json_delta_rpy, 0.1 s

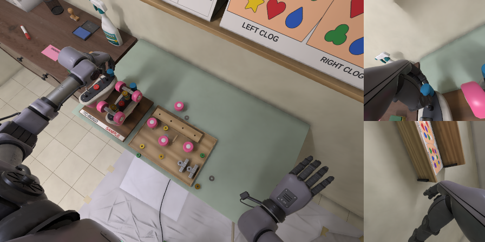R 443 -255 299, 75 -49 -44, 58 16 80, 96, tips 15 -12 123, 26 105 124, 5 106 125, -16 106 122, -40 102 103. L 463 606 159, 0 0 -100, -96 -29 0, 22, tips 15 -27 124, 22 -66 125, 5 -63 125, -12 -41 58, -27 -38 54. Base. Head 33 69. Camera 207 30 869, 30 20 -93, 54 -84 0

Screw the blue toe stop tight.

{"left": {"position": {"x": -0.4, "y": -0.2, "z": -0.3}, "rotation": {"roll": 0.1, "pitch": 0.0, "yaw": -6.5}, "grip": 0.08}}
